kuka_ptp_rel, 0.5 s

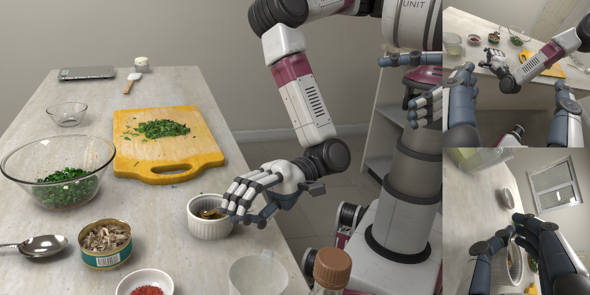R joints 91 14 36 90 9 85 -20, 684 -207 73, 94 -31 -15, 5 -31 95, 0, tips 0 -9 144, 23 3 146, 0 5 147, -23 3 146. L joints 124 36 49 138 -7 28 47, 438 -31 273, 46 -80 -39, -75 -58 32, 126, tips 0 76 145, 23 -74 147, 0 -74 147, -23 -74 147. Torso joints 302. Camera 1158 76 473, -74 -50 -45, -57 82 2

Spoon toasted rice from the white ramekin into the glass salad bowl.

R: PTP_REL {A1 -0.45, A2 0.44, A3 -1.32, A4 0.73, A5 -2.58, A6 -0.63, A7 1.34}
R: GRIP(15.6)
R: SET_thumb({thumb_x 0.0, thumb_y -12.3, thumb_z 0.8})
R: SET_index({index_x 0.0, index_y 15.6, index_z -0.2})
R: SET_middle({middle_x 0.0, middle_y 12.7, middle_z -0.1})
R: SET_ring({ring_x 0.0, ring_y 14.3, ring_z -0.1})
